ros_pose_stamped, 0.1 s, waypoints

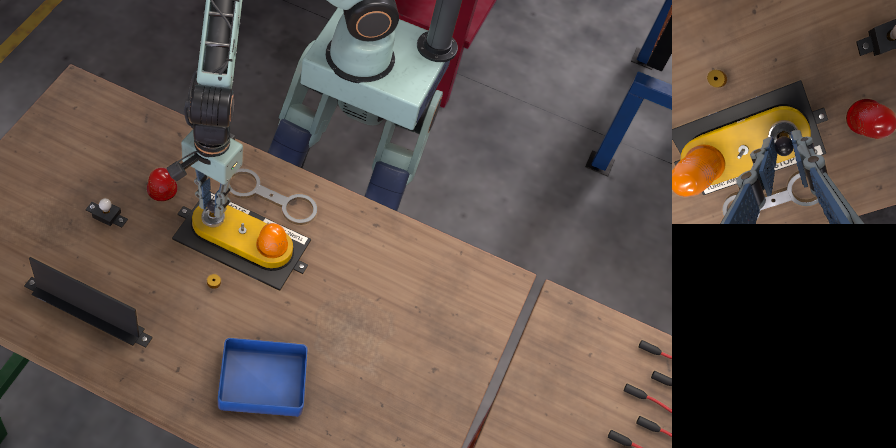R 501 -99 83, 0 0 -100, -11 -99 0, 22. Camera 1472 436 1646, -55 -16 -82, -42 90 10
pose: {position: {x: 0.5011, y: -0.0991, z: 0.0828}, orientation: {x: -0.998, y: 0.057, z: 0.001, w: 0.002}}
gripper: {position: 0.0223}

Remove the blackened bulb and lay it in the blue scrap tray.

pose: {position: {x: 0.5011, y: -0.0991, z: 0.1028}, orientation: {x: -0.998, y: 0.060, z: 0.002, w: 0.001}}
gripper: {position: 0.0196}
